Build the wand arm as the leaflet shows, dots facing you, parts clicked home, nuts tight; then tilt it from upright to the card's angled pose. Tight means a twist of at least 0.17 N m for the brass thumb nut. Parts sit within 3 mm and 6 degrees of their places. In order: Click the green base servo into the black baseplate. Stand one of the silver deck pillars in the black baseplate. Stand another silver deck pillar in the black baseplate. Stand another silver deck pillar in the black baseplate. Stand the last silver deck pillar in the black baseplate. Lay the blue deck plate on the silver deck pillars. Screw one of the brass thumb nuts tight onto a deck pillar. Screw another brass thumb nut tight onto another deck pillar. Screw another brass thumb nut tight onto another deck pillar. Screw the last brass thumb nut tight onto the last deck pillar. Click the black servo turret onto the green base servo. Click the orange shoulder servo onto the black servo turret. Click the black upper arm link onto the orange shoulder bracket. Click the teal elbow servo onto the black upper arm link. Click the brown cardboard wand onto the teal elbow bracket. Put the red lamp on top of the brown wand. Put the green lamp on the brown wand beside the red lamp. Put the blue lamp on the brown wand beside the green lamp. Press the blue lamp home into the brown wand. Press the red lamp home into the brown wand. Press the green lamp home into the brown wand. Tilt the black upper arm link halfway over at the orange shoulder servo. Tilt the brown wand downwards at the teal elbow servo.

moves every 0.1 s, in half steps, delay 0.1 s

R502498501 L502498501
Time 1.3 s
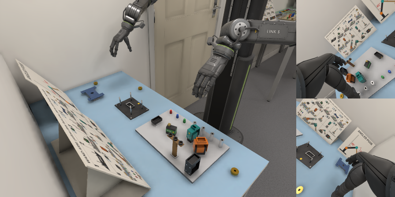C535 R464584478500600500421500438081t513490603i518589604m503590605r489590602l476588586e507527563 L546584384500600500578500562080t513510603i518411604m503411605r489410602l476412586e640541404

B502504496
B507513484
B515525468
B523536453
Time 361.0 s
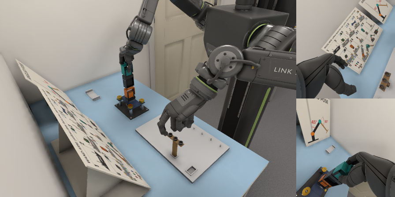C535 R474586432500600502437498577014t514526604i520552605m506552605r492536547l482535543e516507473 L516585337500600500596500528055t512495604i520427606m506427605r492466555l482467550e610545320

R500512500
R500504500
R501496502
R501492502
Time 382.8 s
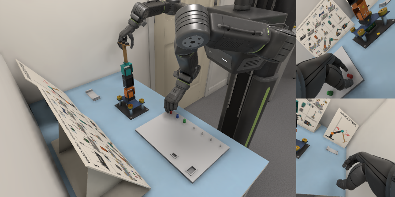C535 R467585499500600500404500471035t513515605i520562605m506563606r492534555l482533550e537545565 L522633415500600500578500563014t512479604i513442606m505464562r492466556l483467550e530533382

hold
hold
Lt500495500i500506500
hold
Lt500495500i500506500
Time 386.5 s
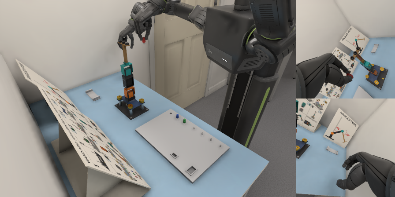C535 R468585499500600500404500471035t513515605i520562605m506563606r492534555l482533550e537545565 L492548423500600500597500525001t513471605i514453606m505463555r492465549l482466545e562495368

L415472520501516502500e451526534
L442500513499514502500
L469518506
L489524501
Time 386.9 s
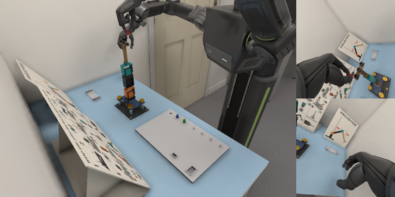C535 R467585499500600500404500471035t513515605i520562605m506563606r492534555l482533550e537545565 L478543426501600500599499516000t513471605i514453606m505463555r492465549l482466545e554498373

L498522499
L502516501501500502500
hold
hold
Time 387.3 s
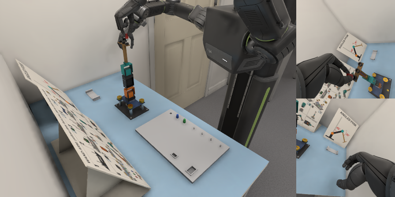C535 R468585499500600500404500471035t513515605i520562605m506563606r492534555l482533550e537545565 L477547427500600500599500515000t513471605i514453606m505463555r492465549l482466545e552500373

hold
hold
L501500498499500498500
L499502498497500495500
L499506498
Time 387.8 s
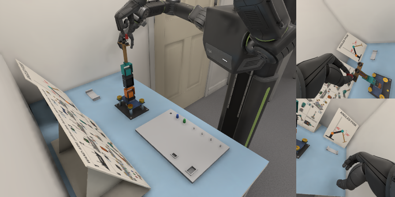C535 R468585499500600500404500471035t513515605i520562605m506563606r492534555l482533550e537545565 L477547427500600500599500515000t513471605i514453606m505463555r492465549l482466545e552500373

L501510498497500497500
L502512499
L504514499
L504514499
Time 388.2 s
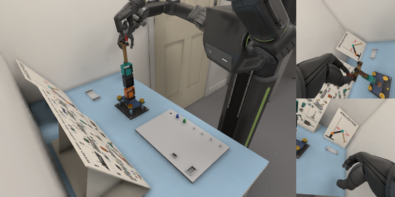C535 R468585499500600500404500471035t513515605i520562605m506563606r492534555l482533550e537545565 L477549426502600498599498515000t513471605i514453606m505463555r492465549l482466545e551501374

L502512499
L502508499
hold
hold
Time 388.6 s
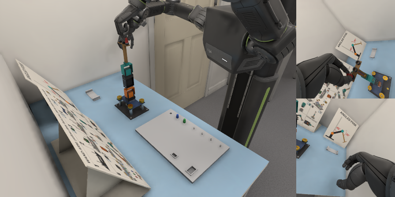C535 R468585499500600500404500471035t513515605i520562605m506563606r492534555l482533550e537545565 L477551427502600498599498515000t513471605i514453606m505463555r492465549l482466545e551501374

hold
Rt499498500i499504501m499496498
Rt499490501i497513502m499485489
Rt500481500i496521500m499475472
Rt500478499i495521498m500479465
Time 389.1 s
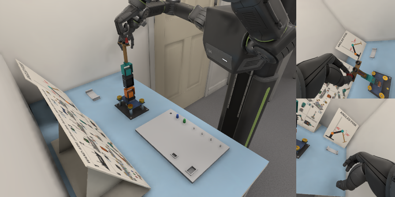C535 R468585499500600500404500471040t512510605i518571607m505553599r492534555l482533550e537545565 L477551427502600498599498515000t513471605i514453606m505463555r492465549l482466545e551501374

Rt500483498i495514497m501489470
Rt500491498m501498487
Rm500499495
Rm500500497
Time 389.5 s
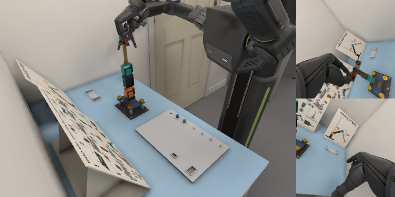C535 R468585499500600500404500471060t512490603i513588604m505536566r492534555l482533550e537545565 L477551427502600498599498515000t513471605i514453606m505463555r492465549l482466545e551501374

R504498495500498500500t500502501i500497501 Lt502495498i500506498
R514492481500490500500t500508501i500492501 Lt501498499i500502499
R528490460500480500500t500511501i500488501 Lt500501500i500499500
R549492431500470500500t500512501i500489500 Lt500501500
R566502406500462500500 Lt500502500i500498500
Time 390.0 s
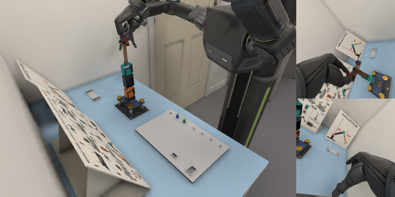C535 R469584497500600500406500467051t512495604i513580607m505536563r492534555l482533550e537545565 L477551427502600498599498515002t514472605i514453606m505463555r492465549l482466545e551501374

R577510389500458500500i500493499 L503498497t500502500i500497500
R583516382500456500500t500503498i500489500 Lt500505500i500492500m500500501r500500501l500500501
R583520380500454500500t500507499i500488500e449462459 L502492499t500508500i499489499m500500502r500502502
R584524378498454499500t500509500i500493500e442458448 L502486499t500505500i499492499r500502503
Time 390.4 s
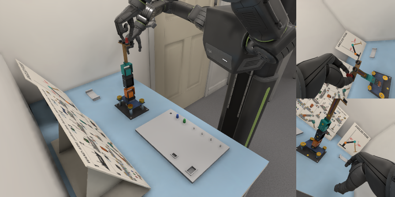C535 R480586481500600501415500448036t513504605i513568605m505536563r492534555l482533550e532541561 L477551426502600498599498515006t513475605i514449606m505463555r492465549l482466545e551501374

R583526380498454499500t500511500i500494500e437456437 L502470499t499502500i499497500m500500505r500502503l500500501
R585530381498454499500t500510500i500497500e431462427 L504456495i499500500r500500502l500500501
R583530380498454499500t500506499i500491498m500500499r500500499e427466413 L512458480500498500500m500501504r500500502l500500501
R585532381498454499500t500500499i500499500r499500500e426472402 L523468456r500500502l500500501
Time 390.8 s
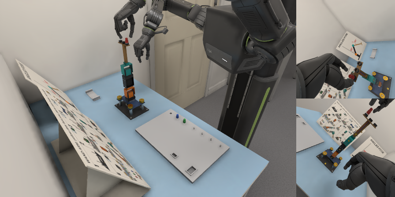C535 R492590462499600501431500428020t513516605i513560606m505536563r492534555l482533550e522534552 L477547426502600498599498515015t513480605i513442606m505463560r492467552l482466546e551501374

R583534380498454499500t500501500i500498500r499500500e425480390 L537490421502496501500l500500501e543492437
R583536380498454499500t501512498i502490498m500500499r500500499l501500499e428492380 L549506391502496501500m500500501l500500501
R583538380498454499500t500501500i500502500m500500501r501500500l501500500e432502371 L556520373502494501500r500499502l501501503
R583540382498456499500t499500500e440508367 L562528368500494500500
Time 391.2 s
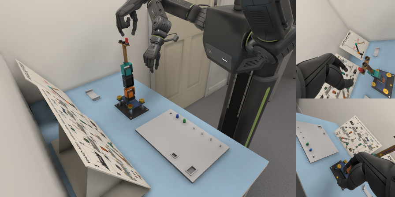C535 R505595443499600501451500413013t513520604i513554605m505536562r491534555l482533550e510530535 L481544416502600499599499517014t513479605i513442605m505464562r492467554l482466547e557499366

R583544382498456499500t499496501r500500501e447516363 L562534368
R580546383498456499500e456524359 L562538368500496500500
R580550385498454499500e468530356 L560542367500494500500
R579552387498454499500 L559546369
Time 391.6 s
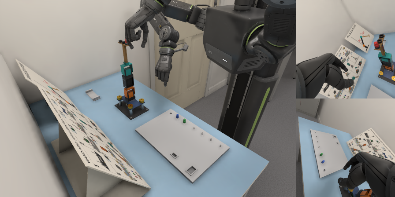C535 R518602424499600501474501403015t512520604i513559605m505536563r492534555l482533550e501532513 L491549395501600499598499520014t513479605i513442605m506464562r492466556l482467550e570503349

R576560391498454499500 L559548371500494500500
R572568398498456499500 L560550374
R556570420496460499500 L558554373498494499500e588576431
R540564445496466499500 L558556375e590580440
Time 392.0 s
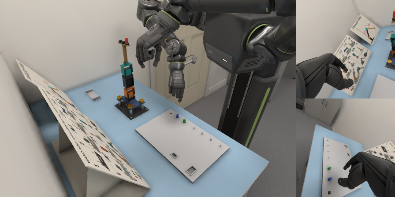C535 R530612406500600501499501400015t512520604i513559605m505536563r492534556l482533550e498538490 L500557373500600500597500523014t513479605i513442605m506464562r492466556l482467550e584513333

R523550471496476499500 L557560379498494499500e587588448
R510536488 L555566385e586600453
L552574388500494500500e579608462
L548582395e570608474
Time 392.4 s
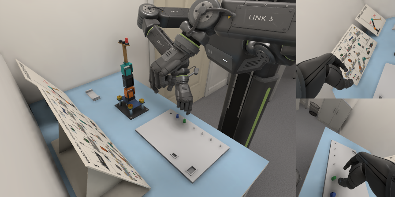C535 R535621399500600500515500401015t512520604i513559605m505536563r492534556l482533550e499544481 L509567353500600500597500525014t513479605i513442605m506464562r492466556l482467550e599527324

R501502502499500502500 L540580418500494500500e556588485
L528574445e540562492
L516554473498496499500e519534497
L507536490e507522498
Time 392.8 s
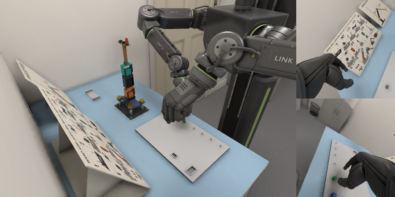C535 R535622398500600500515500401015t512520604i513559605m505536563r492534556l482533550e499545480 L516580338500600501596500528014t513479605i513442605m506464562r492466556l482467550e610543320

L502518499e502510499
hold
hold
hold
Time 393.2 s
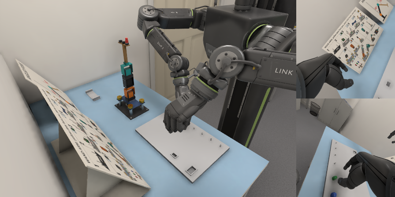C535 R535622399500600500515500401015t512520604i513559605m505536563r492534556l482533550e499545480 L516585336500600500596500529014t513479605i513442605m506464562r492466556l482467550e611546320

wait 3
R501500504 L500498506
hold
L500498506
hold
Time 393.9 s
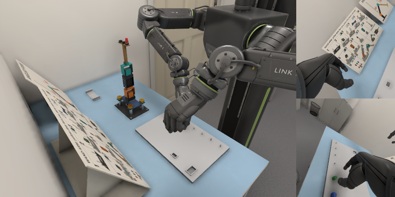C535 R535622399500600500515500401015t512520604i513559605m505536563r492534556l482533550e499545481 L516585337500600500596500529014t513479605i513442605m506464562r492466556l482467550e610545320

hold
R501508502
R499520502501500498500
R499538502
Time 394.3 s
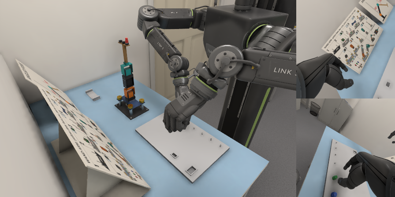C535 R535623399500600500515500401015t512520604i513559605m505536563r492534556l482533550e498545481 L516585337500600500596500529014t513479605i513442605m506464562r492466556l482467550e610545320

R501552502
R501554502e498544491
R501546502
R501528502
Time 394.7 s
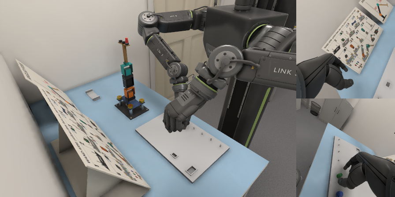C535 R535631399501600500516500401015t512520604i513559605m505536563r492534556l482533550e498551480 L516585337500600500596500529014t513479605i513442605m506464562r492466556l482467550e610545320

L501498502
hold
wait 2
Rt500505500i499496500
hold
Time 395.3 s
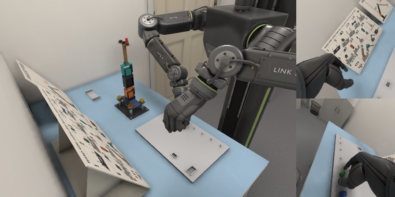C535 R535633399500600500515500401015t512520604i513559605m505536563r492534556l482533550e498554480 L516585337500600500596500529014t513479605i513442605m506464562r492466556l482467550e610545320

Rt500505500i500495500
Rt500504500i500495500
Rt500504500i501495500
Rt500504500i501495500
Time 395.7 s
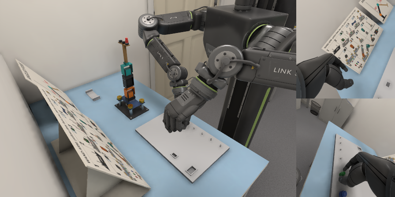C535 R535633399500600500515500401007t513526604i513554605m505536563r492534556l482533550e498554480 L516585337500600500596500529014t513479605i513442605m506464562r492466556l482467550e610545320

Rt500504500i501495500
Rt500504500i500495500
Rt500501500i500498500
Rt501504498i501495498m500500499r500500499
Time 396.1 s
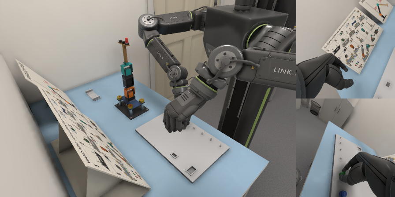C535 R535633399500600500515500401001t513529605i513549606m505536563r492534556l482533550e498554480 L516585337500600500596500529014t513479605i513442605m506464562r492466556l482467550e610545320

Rt501507497i501493497m500500497r500500497l500500498
Rt501508497i501492497
R501496502t500508498i501493498m500500497l500500498
R501492502m500500497r500500498l500500498e499500504
